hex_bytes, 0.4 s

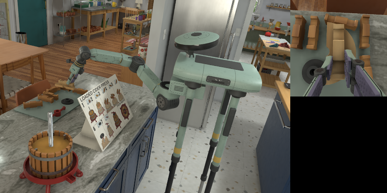R -430 681 1604, -42 90 12, 27 0 96, 21. Base. Camera 808, 5 41 91, 99 -13 0

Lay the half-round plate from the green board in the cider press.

86D5534B69488C9597FFF800800800
